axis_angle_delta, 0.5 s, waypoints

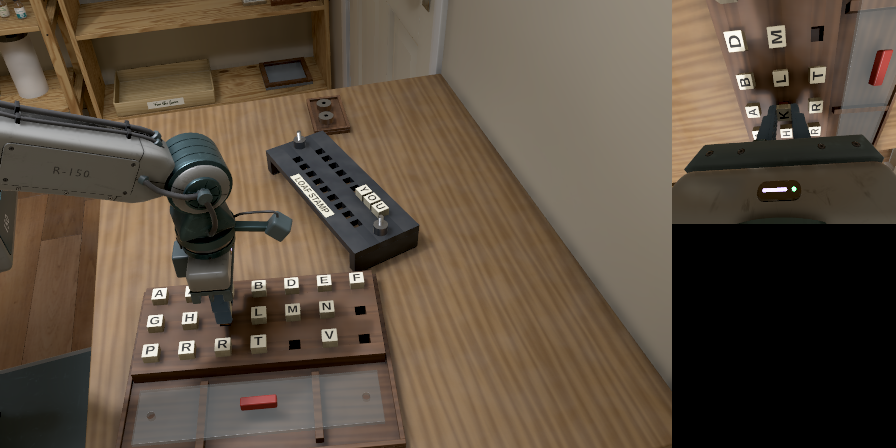R 457 -338 59, 0 0 -100, -23 -97 0, 19. Camera 448 -896 697, 21 70 -68, 95 -31 -2

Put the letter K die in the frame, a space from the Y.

position: 8.1 7.0 4.8; rotation: 0.00 0.00 -1.00 21.0; gripper: 0.9
